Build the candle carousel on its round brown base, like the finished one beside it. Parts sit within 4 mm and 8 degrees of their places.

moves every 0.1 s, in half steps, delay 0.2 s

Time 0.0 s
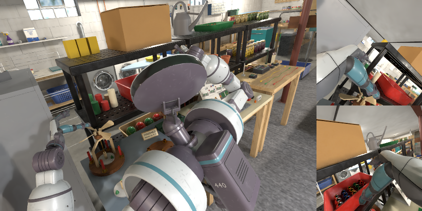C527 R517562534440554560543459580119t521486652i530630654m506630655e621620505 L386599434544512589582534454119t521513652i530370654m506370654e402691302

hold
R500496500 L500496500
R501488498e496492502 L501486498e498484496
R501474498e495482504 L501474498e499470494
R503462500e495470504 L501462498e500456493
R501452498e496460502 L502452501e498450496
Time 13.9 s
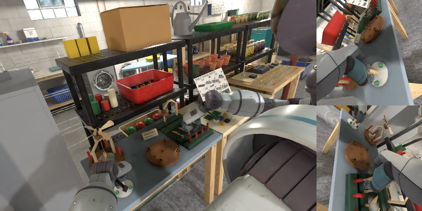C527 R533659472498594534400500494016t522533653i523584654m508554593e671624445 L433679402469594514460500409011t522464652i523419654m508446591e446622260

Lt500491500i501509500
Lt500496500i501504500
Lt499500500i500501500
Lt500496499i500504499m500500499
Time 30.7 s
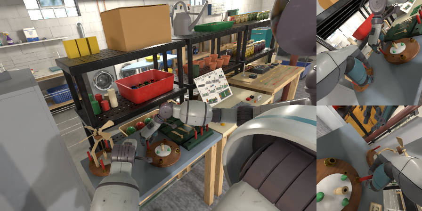C527 R464671464477594527415494448014t521534653i524581654m509553585e606628445 L449652414481594528505529404015t521467653i523416655m509446593e458640264

R502450501t500503500i499500500
R509446501500502500500t500506499i500496499m500500499
R530450506498508499500t500500501i500499500m500501501
R557460513498514499500t500502500i500498500m500501500
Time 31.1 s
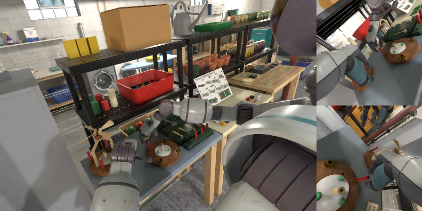C527 R464663464477594527415494448011t522536653i523582654m509554592e607625447 L449652414481594528505529404015t521467653i523416655m509446593e458640264

R584472520500516497500t500497501i500502501m500500502
R600478525501518498500t500498500i500501501e595496519
R608486528500518497500e603494514
R609492526500518497500e603496510
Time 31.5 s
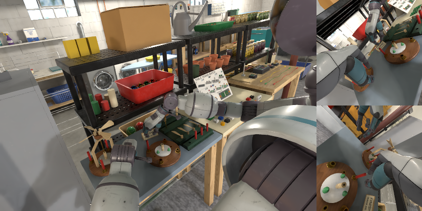C527 R477656467481594529410495456010t521537653i523581655m509554593e621624451 L449652413481594528505529404015t521467653i523416655m509446593e458640264

R609498523500518497500
R607502525500518497500
R608502528500520497500
R609508526501520496500
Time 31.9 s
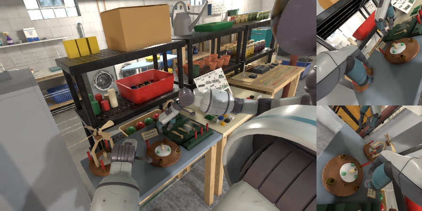C527 R500654472486594531405496469012t521535653i523581655m509554593e643624451 L449652413481594528505529404015t521467653i523416655m509446593e458640264

R609512526501518496500
R607514525500518497500
R605522526500518497500
R599530524500518497500
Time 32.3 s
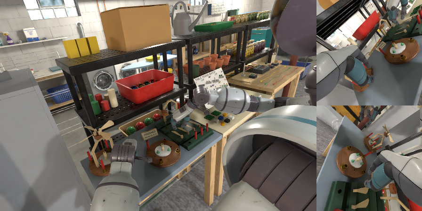C527 R522655477492594533402498481012t521535653i523581655m509554593e663623448 L449652413481594528505529404015t521467653i523416655m509446593e458640264

R582536519500516497500
R561542514500514497500
R531552508
R509556504501502498500
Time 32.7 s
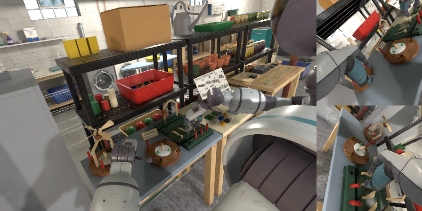C527 R541662482497594534400499493012t521535653i523581655m509554593e679622443 L449652413481594528505529404015t521467653i523416655m509446593e458640264

R500550500e501510491
R500540500
R500520500
hold
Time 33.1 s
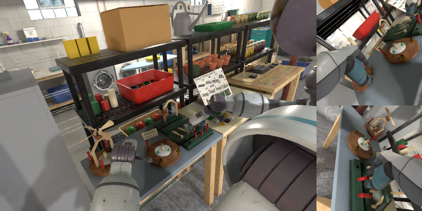C527 R544672482498594534400500495012t521535653i523581655m509554593e680624441 L449652414481594528505529404015t521467653i523416655m509446593e458640264

R500498500
hold
Rt500503500i500497500
R500502500t500506500i500494500
